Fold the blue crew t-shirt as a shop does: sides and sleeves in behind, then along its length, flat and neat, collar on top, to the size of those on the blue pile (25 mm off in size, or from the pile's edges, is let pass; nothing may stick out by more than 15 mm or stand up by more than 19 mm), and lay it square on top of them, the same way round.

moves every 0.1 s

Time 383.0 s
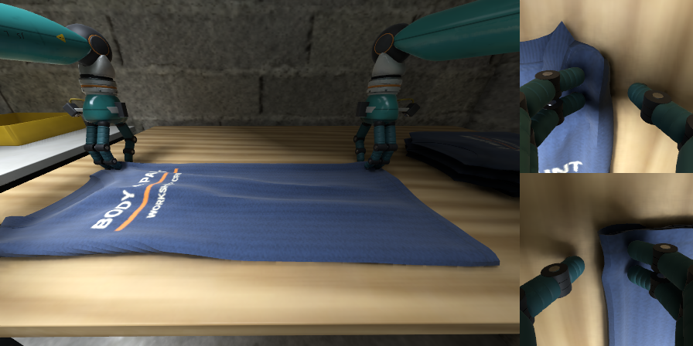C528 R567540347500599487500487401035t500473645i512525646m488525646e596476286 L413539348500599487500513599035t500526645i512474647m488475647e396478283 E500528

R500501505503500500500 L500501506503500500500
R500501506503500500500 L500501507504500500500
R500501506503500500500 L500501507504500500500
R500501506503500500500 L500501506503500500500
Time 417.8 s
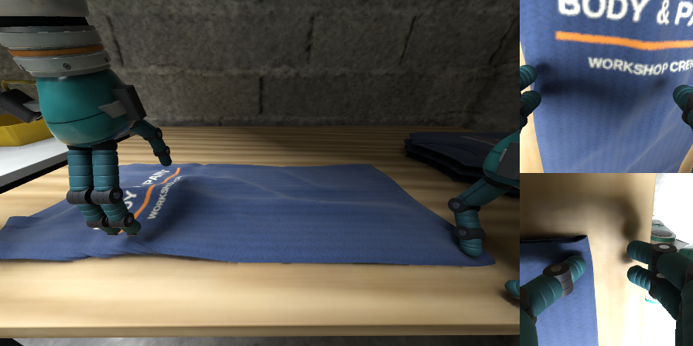C528 R566541280500599486500486401033t500474646i512525647m488525646e630468253 L459530302500597524500476597111t500565645i512437646m488436647e386481275 E500528

L513515500500501500500
L506518500
L502515500500500500500
L500511500
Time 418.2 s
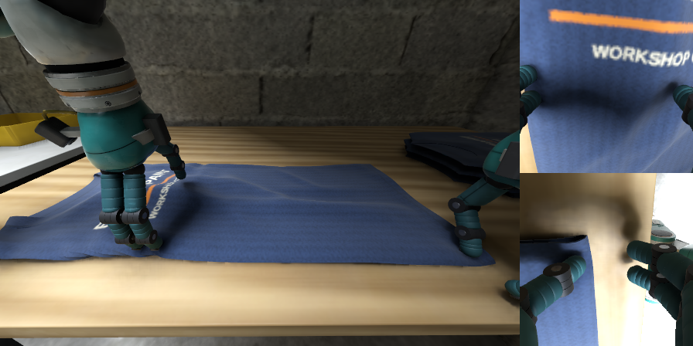C528 R566541280500599486500486401033t500474646i512525647m488525646e630468253 L463536303500597524500476597111t500565645i512437646m488436647e390486277 E500528

Rt500498500
L500502500
hold
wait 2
R500498500 L500497500
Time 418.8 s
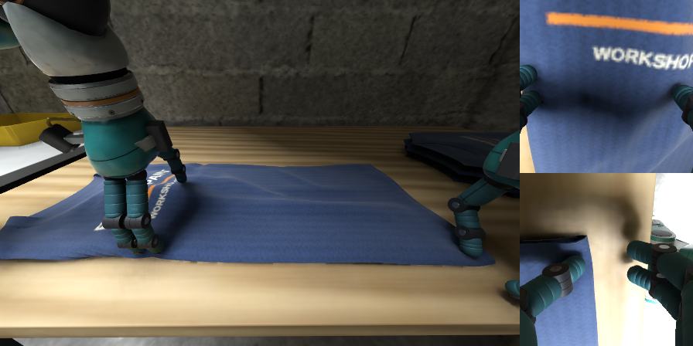C528 R566541280500599486500486401034t500474645i512525647m488525646e630468253 L463538302500597524500476597111t500565645i512437646m488436647e390486276 E500528

R500494500 L500494500
R500490500 L500489500
R500486500t500501500 L500486500
R500484500 L500484501
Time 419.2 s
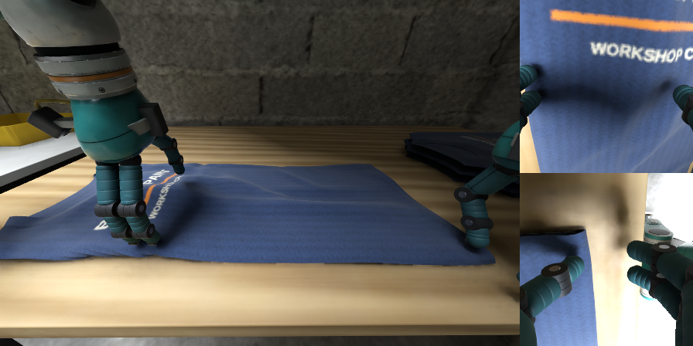C528 R566536280500599486500486401035t500473646i512525647m488525646e631466252 L463532302500597524500476597111t500565645i512437646m488436647e390484277 E500528

R500485500 L500485500
R500488500 L500488500
R500492500 L500492500
R500496500
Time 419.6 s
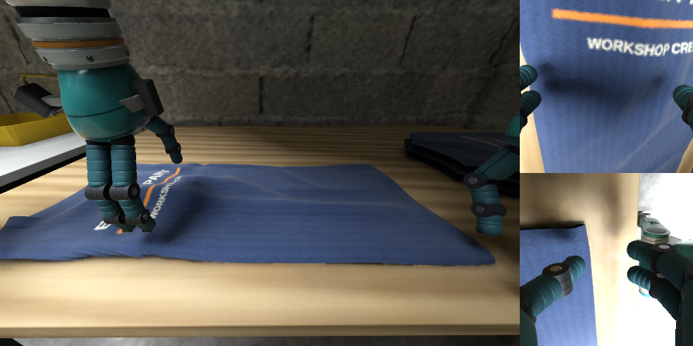C528 R566532280500599486500486401034t500474646i512525647m488525646e631463252 L463528302500597524500476597111t500565645i512437646m488436647e390481278 E500528

L500499500
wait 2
R499499500t500492500i500508500m500508500 L500499500t500490500i500509500m500509500
R497498501500501500500 L499499501500501500500t500487500i500513500m500512500
R493496502501502500500 L498498502500502500500t500488500i500512500m500512500
